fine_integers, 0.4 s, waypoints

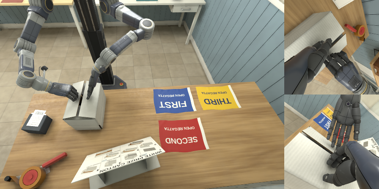R 593 -19 1028, 0 18 -98, 1 98 18, 23, tips 14 21 127, 21 59 125, 4 60 125, -13 60 121, -28 62 109. L 582 38 1123, 20 -98 -8, -38 -15 91, 30, tips 56 -104 74, 27 -143 97, 3 -154 101, -18 -145 96, -40 -124 84. Base. Camera 1059 351 1745, -54 6 -84, 6 100 3
59344,-1856,102771,-80,-31253,-2915,2302,1425,2144,12665,2106,5929,12543,406,5964,12514,-1295,5971,12139,-2752,6226,10907,58207,3751,112260,16615,-1839,4683,3023,5560,-10367,7384,2651,-14337,9723,262,-15444,10107,-1752,-14529,9620,-4014,-12420,8387,0,0,0

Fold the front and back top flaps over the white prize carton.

59396,-5967,106853,-82,-31324,-2212,1090,1494,3334,12469,2099,5929,12589,407,5983,12523,-1298,5981,12140,-2756,6219,10909,58077,7202,115414,16635,-1847,4821,3008,5561,-10370,7375,2651,-14299,9715,468,-15643,9774,-1806,-14544,9654,-4030,-12378,8389,10,2,3
